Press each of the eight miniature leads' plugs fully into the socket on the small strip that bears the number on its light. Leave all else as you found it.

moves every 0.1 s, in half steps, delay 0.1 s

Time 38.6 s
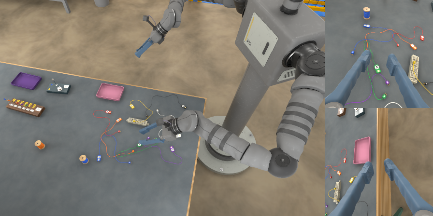C557 R464712479428568487503522598025e534675567 L468732362418558497496499600036e590684316

R502486568546484514500 L392538561501480484500
R501492538527492506500 L392542559501480482500
R501496519511496503500 L392548559501478482500
L411548550503482484500
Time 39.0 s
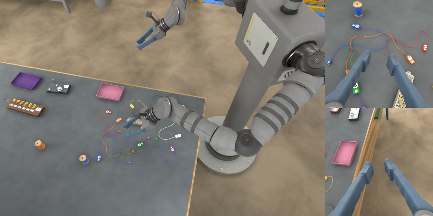C557 R465710488424565496494500600025e537673571 L448740373427567488484500599036e567685338

R499500502500500500500 L439542536501486490500e442516601
L468532517e473520561
L486520506501496498500e491516529
hold
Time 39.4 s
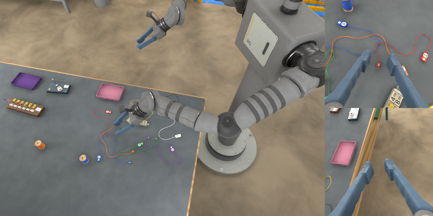C557 R464710488424565496494500600025e537673571 L440746378431571484478500598036e559687352

hold
hold
L500500500500500500479
L500504500
L498510501499500502500
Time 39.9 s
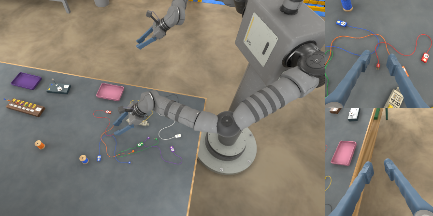C557 R464710488424565496494500600025e537673571 L440746378431571484478500598036e559688352

L497518503499502502500
L497524503
L497524503
L498524501
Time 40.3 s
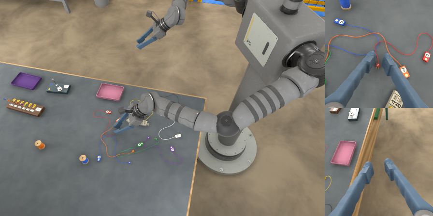C557 R464710488424565496494500600025e537673571 L439749378431570485479500598015e559689353

L498520499
L500518500
hold
hold
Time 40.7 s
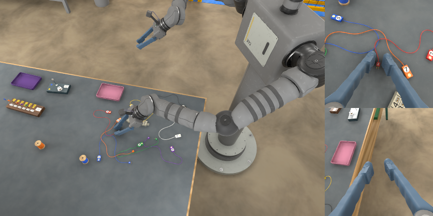C557 R465710488424565496494500600025e537673571 L439752378430570485479500598015e559691354

L502506501501500498493
R500500500
hold
L502506501500500500500
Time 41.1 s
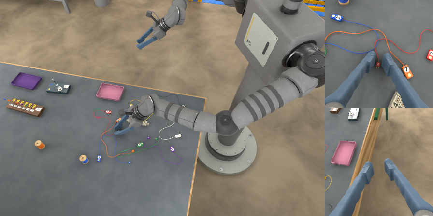C557 R465710488424565496494500600025e537673571 L439753378431570485479500598009e559691354

hold
hold
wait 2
L500506500e496492499
Le492476498
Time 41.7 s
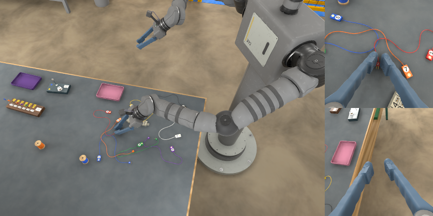C557 R465710488424564496494500600025e537673571 L439753378430570485479500598007e559690354

Le487462496
Le485456495
Le484454499
Le485454502
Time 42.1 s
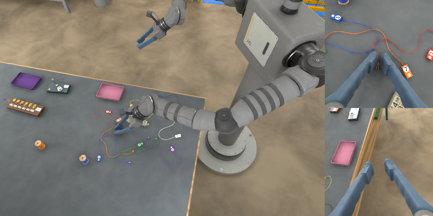C557 R465710488424564496494500600025e537673571 L439753378430570485479500598007e557683354

L501506498e484456504
L501502498e489466503
L502496499
L513492498501504498500
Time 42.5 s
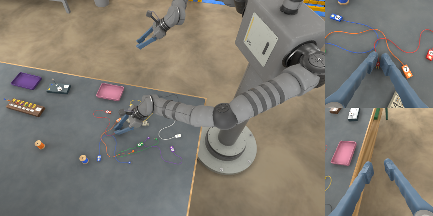C557 R464710488424565496494500600025e537673571 L439753378430570485479500598007e555676354

L528488496500510500500
L553484491500518500500
L577484488500522500500
L594488487
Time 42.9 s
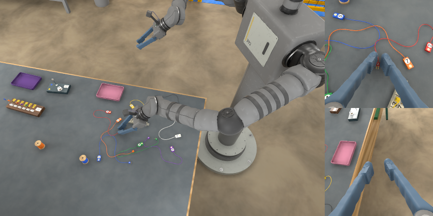C557 R464710488424565496494500600025e537673571 L448750377429570491488500599007e560673342

L601494491
L601498497
L601500506501498498500
L599502518501490498500
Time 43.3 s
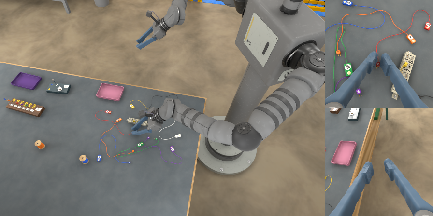C557 R465710488424564496494500600025e537673571 L466749376429570493491500600007e570673329

L595504531501482498500
L589506546500486500500
L579506557500498500500
L569506563500514500500
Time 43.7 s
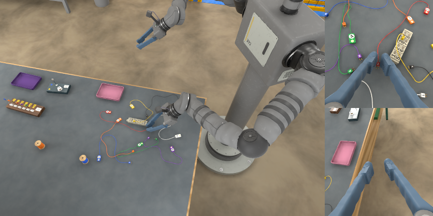C557 R465710488424565496494500600025e537673571 L482750384430570489484500599007e574676326

L559506560500528500500
L548504548500546500500
L538504534500558500500
L531502522501566498500
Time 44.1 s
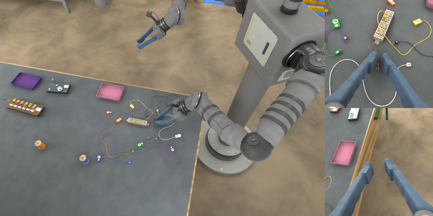C557 R465710488424565496494500600025e537673571 L492751393429570506508500600007e578675322

L529502513501568498500
L525500506501566498500
L522500503502564501500e509422484
L520500502502564501500
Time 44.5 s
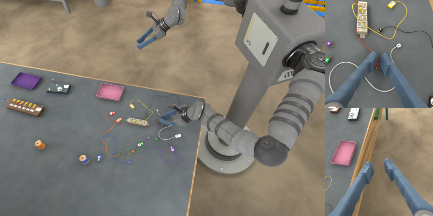C557 R465710488424564496494500600025e537673571 L497752395438571533548501588007e583665316

L518500497502566501500
L512498493500556500500
L507496490500544500500
L505494491500536500500e459438544
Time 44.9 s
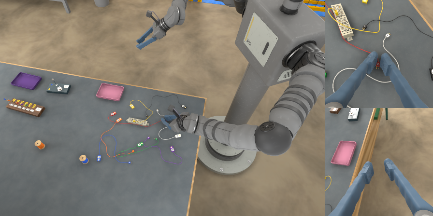C557 R465710488424565496494500600025e537673571 L500752394452570553575501566007e577647321

L507498492501534498500e474466530
L509500492499536498500e482486519
L512502489499542498500e485502514
L508502481498550499500e483514514
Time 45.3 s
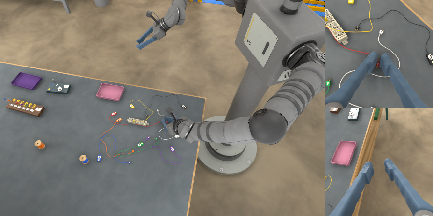C557 R465710488424565496494500600025e537673571 L501751393466570563588501547007e573643326

L501502469500558500500e481534513
L487502460500558500500e476552516
L460500454501542498500e475564522
L435500453499522498500e470570529
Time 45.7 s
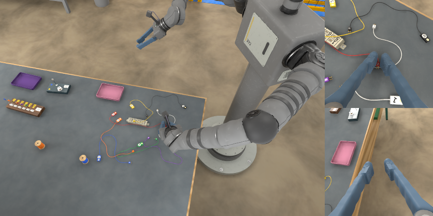C557 R465710488424565496494500600025e537673571 L499751386489570570599501515007e569651328

L415500462e465574540
L412502473e464574550
L429506485e469566547
L452510492e481550534
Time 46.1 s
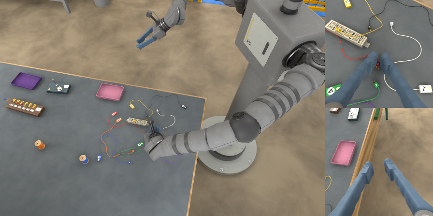C557 R464710488424565496494500600025e537673571 L484752381492571570599500512007e562665337

L476508495e493532517
L490506497
hold
hold
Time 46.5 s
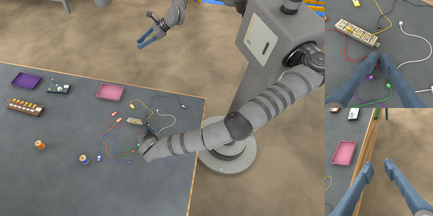C557 R465710488424565496494500600025e537673571 L481753380492571570599500512007e561669339

hold
L500502500500500500515
hold
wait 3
L501504502500500500500
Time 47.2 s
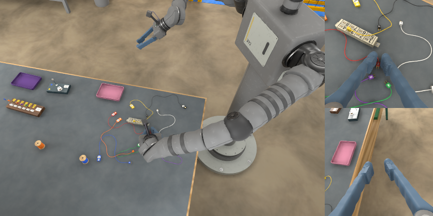C557 R465710488424565496494500600025e537673571 L481752380491571570599500512021e561669339

hold
hold
hold
hold
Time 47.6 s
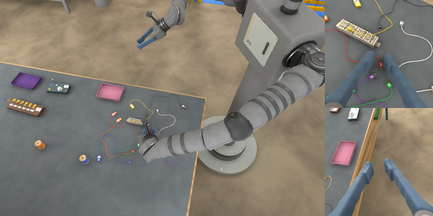C557 R465710488424565496494500600025e537673571 L481752380491571570599500512021e561669339

hold
hold
hold
hold
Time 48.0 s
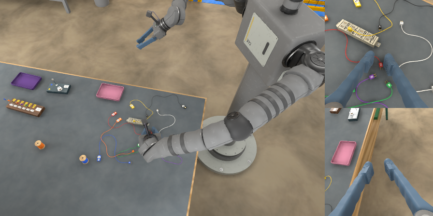C557 R465710488424565496494500600025e537673571 L481752380491571570599500512021e561669339

hold
hold
Le509514492
Le514526488
Le517534486
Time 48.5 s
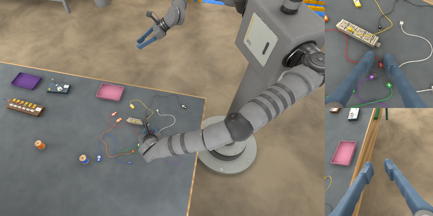C557 R465710488424565496494500600025e537673571 L481752380491571570599500512021e562671338

L501504502e516536488
Le516536490
Le514536494
Le514536496
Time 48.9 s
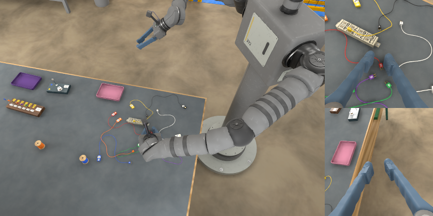C557 R465710488424565496494500600025e537673571 L481752380491571570599500512022e565677337

Le513538498
Re498488501
Re495472503
Re493462502
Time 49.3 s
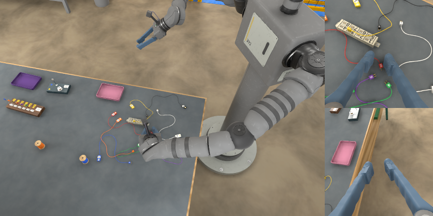C557 R465710488424564496494500600025e536671571 L481752380491571570599500512022e566681336

Re493458502
Re494458500
R500500500e494460500
Re494460498
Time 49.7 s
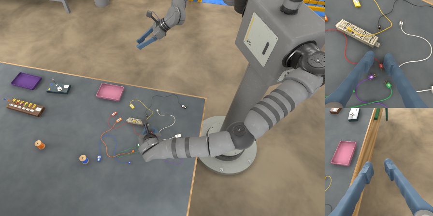C557 R465710488423564496494500600025e535663571 L481752380491571570599500512022e567681336

Re494460498
Re495460496
Re495458496
Re495458494
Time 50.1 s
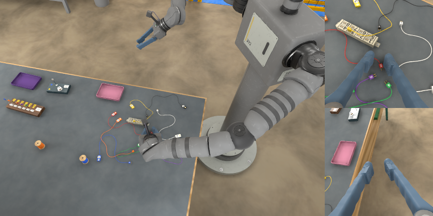C557 R465710488424564496494500600025e534656571 L481752380491571570599500512022e567681336

R501502496500498500511e494460494 L500498500
R503506476500490500500e492476491 L500480492500494500500
R506512452499482502500e484492485 L498456479500484500500
R512520418499474502500e467502465 L493430448502460501500
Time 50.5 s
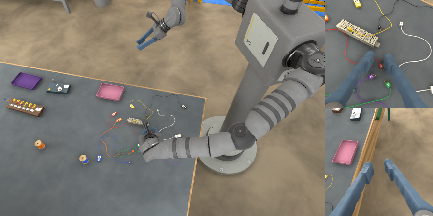C557 R465711484424564492489500599027e533651569 L481749378489571570599500516022e569679333

R517528390499472502500 L490416422504436501500
R518530374499472502500 L490414403505420504500
R519530370499472502500 L490418397505416504500
R518530372499472502500 L490426395505414504500
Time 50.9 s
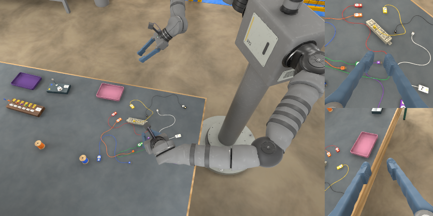C557 R468716463425563479472500596036e523653557 L479735362459570559582501557022e588672314

R518532374499474502500e450514416 L489432392505416504500
R517530382498474501500e457514420 L491440399505420504500
R517528390498476501500e464514426 L493446408505426504500
R517526396498476501500e471516431 L495452413503428503500
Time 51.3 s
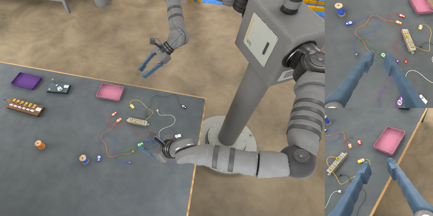C557 R471722441429562467457500590036e514655542 L478723344434567532544501590022e601663306

R516524394499476502500 L495456413503430503500
R516524392497472503500 L494456410503426505500
R518528384497468503500 L493456406501422504500
R518528378497462503500 L494456410499422504500
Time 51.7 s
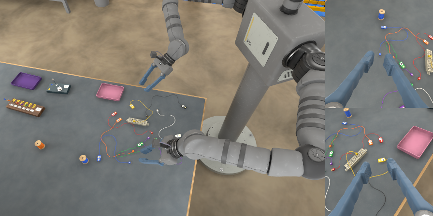C557 R474726421435561455443500582036e510659529 L477716328425566501500500600022e605657304

R521528370497454503500 L495464427499434504500
R520526372495446503500 L498476451499454504500
R522524379495434503500 L499488477499476502500
R521520389493424502500e494470446
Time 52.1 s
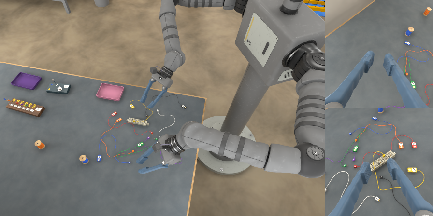C557 R478732398452559435420500560036e507661517 L476710317427564477470499595022e602657305

R519512410491416501500e494452444 L499502498500496500500
R515506431491414501500 L500502500
R512502447491414501500
R511506455491416501500e502500413
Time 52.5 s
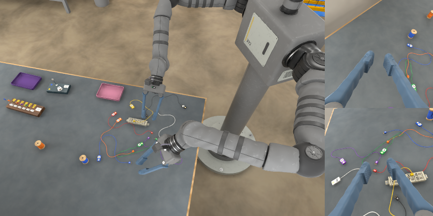C557 R481734383490555417401500512036e507653504 L476710317427564476468499595022e602657305

R512524462492424500500e506548410
R511546470494432498500e513588402
R511554478497450497500e519592412
R508554488499472498500
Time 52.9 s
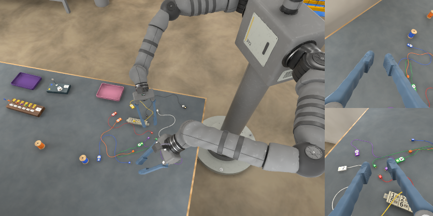C557 R483740376527551419405500468036e509665487 L476711317427564476468500595022e602657305

R504540495
R501522498
hold
hold
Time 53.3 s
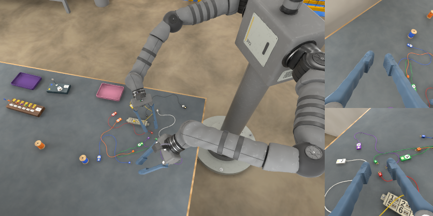C557 R484746376531551420407501464036e510671483 L476710317427564476468499595022e602657305

R500500500500500500479
R500504500499494502500
R501508498498490501500
R503516497498488501500
R505522497500488500500e518542470
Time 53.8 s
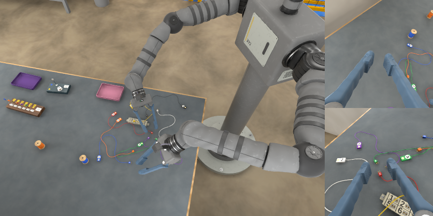C557 R484747376534551421408500461022e512674480 L476711317427564476468499595022e602657305

R505524497e516538476
R502524499e513530483
R502522501e509520490
R502518501e506514494
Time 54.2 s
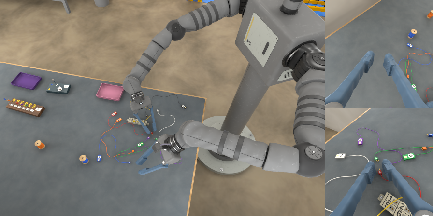C557 R484751375537551422410500457015e514680476 L476711317427564476468499595022e602657305

R502512499
hold
hold
R500502500
R500498500
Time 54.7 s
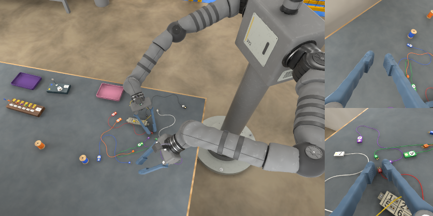C557 R484752375537551422410500457015e515680476 L476710317427564476468499595022e602657305

R501496498
hold
R499500498
R501502498
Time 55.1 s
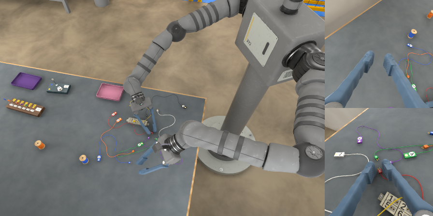C557 R484751375537551422410500457015e514680476 L476711317427564476468499595022e602657305

R502508499
R502512501
hold
hold
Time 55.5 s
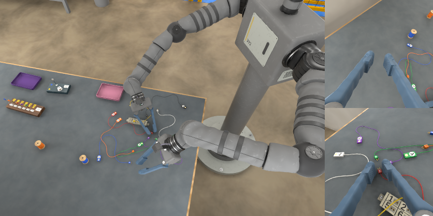C557 R485752375537550422410500457015e515680476 L476710317427564476468499595022e602657305

hold
R502510501500500500493
hold
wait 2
R500510500
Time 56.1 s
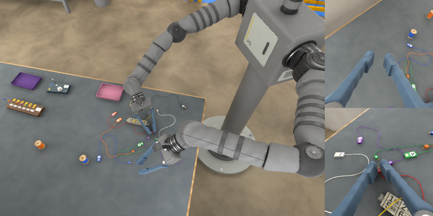C557 R485752375537550422410500457008e515681476 L476710317427564476468499595022e602657305

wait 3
R500488500
R499466502504500501500
R498444501506508494500
R495440503511516485500
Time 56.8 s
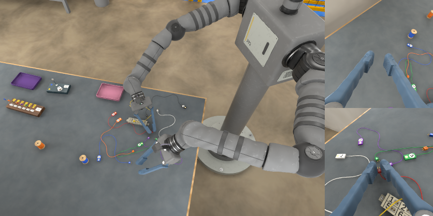C557 R485747375537551422409501458008e512675479 L476710317427564476468499595022e602657305

R493452504515522477500
R493466504518526474500
R493476504519528472500
R493480504519530472500
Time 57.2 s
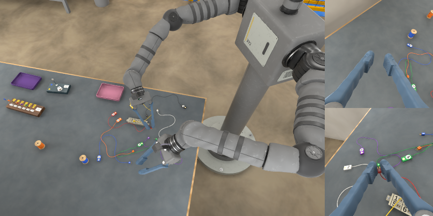C557 R484740375533554422405519474008e510666483 L476711317427564476468499595022e602657305

R492484506519530472500
R492486506519530472500e495472515
R492490506517530472500e495480515
R492490506517530472500e497478511
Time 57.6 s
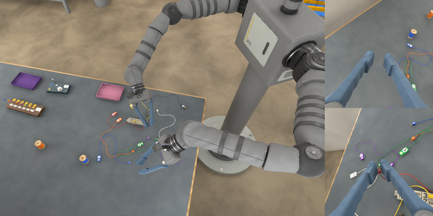C557 R482737377528558423408538495008e509660485 L476711317427564476468499595022e602657305

R494492506516532474500e497474510
R492494506516532474500e497478510
R494494506514532473500
R492496506514532473500
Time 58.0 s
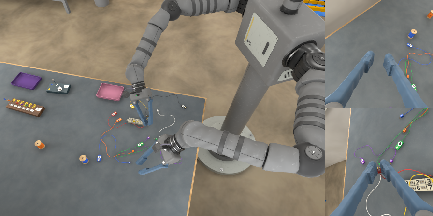C557 R481736378522561424417552518008e508656487 L476711317427564476468499595022e602657305

R491496508514532473500e499478504
R493496508514532473500e499480504
R493498510514532473500e500480506
R493496508513534472500e501482504
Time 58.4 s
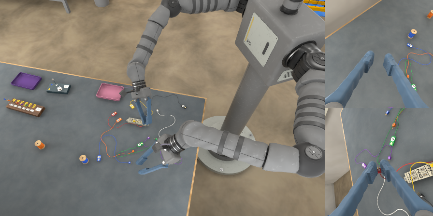C557 R479735379518565426433563539008e508652488 L476711317427564476468499595022e602657305

R493498508513534472500e501480502
R493498508513534472500e501480502
R493498510512534474500e501480502
R493500510512534474500e501484502
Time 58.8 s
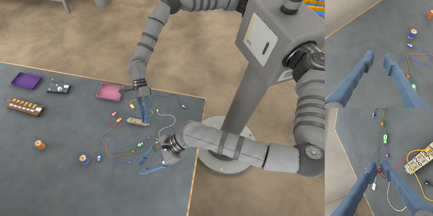C557 R478735381513568428455569556008e508649489 L476711317427564476468499595022e602657305

R493500510512534474500e501484502
R493500510510534474500
R493500510510536474500
R495500511510536474500e503480497
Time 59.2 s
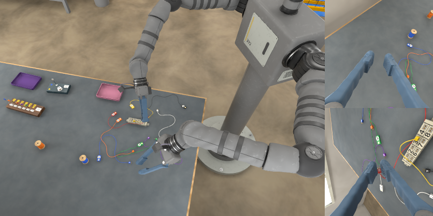C557 R477735383509571430480570568008e509646489 L476711317427564476468499595022e602657305

R493498510510536474500e503480497
R495500511510536474500e502484499
R493502510509536476500e503482497
R493500510508536475500e503482497
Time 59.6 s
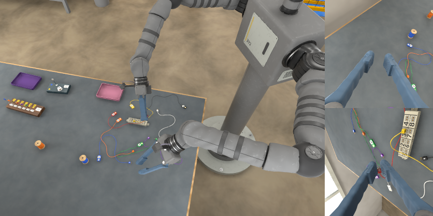C557 R476735385505574433508567574008e509642489 L476711317427564476468499595022e602657305

R492500512508536475500e503482497
R494502513508536475500e503484497
R495502511508536475500e504484495
R495500511507536477500e503484497
